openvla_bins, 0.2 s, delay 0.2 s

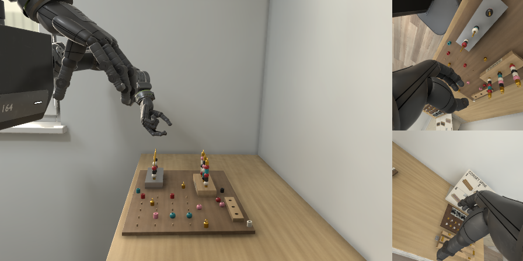R -138 -48 415, -4 98 20, 100 5 -8, 81, tips 13 -10 103, 18 89 104, 3 90 105, -11 90 102, -24 88 86. L -101 -9 1025, 86 46 -21, 50 -84 19, 22, tips 12 -22 104, 20 -56 106, 5 -57 105, -8 -34 55, -18 -32 50. Base. Camera 416, 3 -98 -20

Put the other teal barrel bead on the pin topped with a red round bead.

128 128 128 128 128 128 255 128 128 128 128 128 128 128 128 128 128 128 128 128 128 128 116 132 122 103 71 159 68 128 128 128 128 128 128 128 128 128 128 128 128 128 128 128 128 128 128
